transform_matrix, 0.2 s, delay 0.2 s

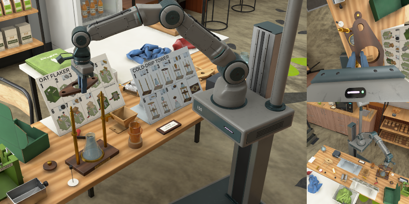R 660 -232 344, 7 0 -100, 4 -100 0, 13. Base. Camera 1140 1081 1119, -45 -72 -52, -85 53 0
matrix: 0.997 0.035 0.075 0.660 0.035 -0.999 0.004 -0.232 0.075 -0.002 -0.997 0.344; gripper: 0.013
base: 0.000 0.000 0.000

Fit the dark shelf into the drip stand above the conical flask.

matrix: 0.997 0.019 0.074 0.660 0.019 -1.000 0.002 -0.176 0.074 0.000 -0.997 0.339; gripper: 0.000
